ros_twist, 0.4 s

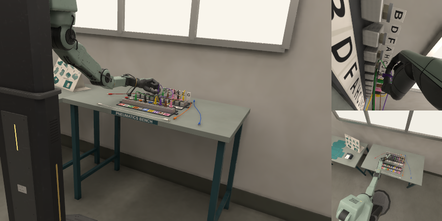R 875 -180 934, 1 -93 -37, 98 -7 21, 0, tips 22 42 127, 27 67 130, 8 54 76, -13 51 67. Base. Camera -872 -837 1400, 90 31 -31, 34 -94 7

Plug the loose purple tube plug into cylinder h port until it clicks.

twist: {linear: {x: 0.001, y: 0.000, z: -0.008}, angular: {x: 0.00, y: 0.00, z: 0.00}}
gripper: {position: 0.000}
thumb: {thumb_x: 0.002, thumb_y: 0.019, thumb_z: -0.012}
index: {index_x: 0.005, index_y: -0.018, index_z: -0.013}
middle: {middle_x: 0.000, middle_y: 0.000, middle_z: 0.000}
ring: {ring_x: 0.000, ring_y: 0.000, ring_z: 0.000}
cmd_vel: {linear: {x: 0.000, y: 0.000}, angular: {z: 0.000}}
